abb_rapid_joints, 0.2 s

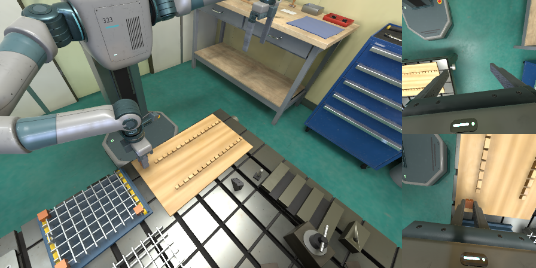R joints 78 47 -89 118 -101 87 -17, 524 -222 34, 0 0 -100, 100 -4 0, 23. L joints 118 72 -96 111 -74 106 -139, 480 449 300, 0 0 -100, 0 100 0, 128. Torso joints 586. Base. Camera 907 -340 662, -42 48 -77, 69 72 8
T_ROB_R: MoveAbsJ [78.5,46.8,-89.1,117.6,-100.8,86.8,-16.9], vmax, fine, tool0;
T_ROB_R: g_MoveTo 23.3;
T_ROB_L: MoveAbsJ [118.4,71.9,-95.6,111.4,-73.7,106.5,-138.6], vmax, fine, tool0;
T_ROB_L: g_MoveTo 128.0;
Set_torso [585.9];
Set_base [0.0,0.0,0.0];

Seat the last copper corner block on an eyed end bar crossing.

T_ROB_R: MoveAbsJ [78.9,46.8,-89.0,117.7,-100.3,87.1,-16.9], vmax, fine, tool0;
T_ROB_R: g_MoveTo 0.1;
